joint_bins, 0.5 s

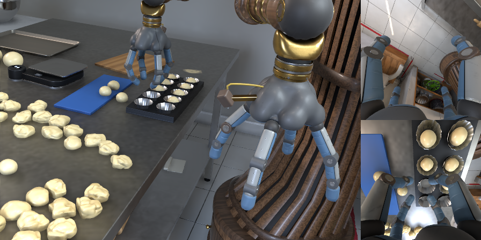R joints 31 40 -85 90 40 -93 -48, 615 -35 79, 0 0 -100, -21 98 0, 61, tips 0 -40 179, 40 0 179, 0 40 179, -40 0 179. L joints -1 49 79 88 -48 -97 55, 533 677 165, 0 0 -100, 71 -71 0, 195, tips 0 110 179, 110 0 179, 0 -110 179, -110 0 179. Torso joints 517. Base. Camera 887 1231 543, -27 -86 -42, -96 26 9

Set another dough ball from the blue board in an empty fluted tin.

125 145 145 83 143 147 88 80 128 128 128 128 128 128 128 128 128 128 128 128 128 128 128 128 128 128 128 255 128 128 128 128 128 128 128 128 128 128 128 128 128 128 128 128
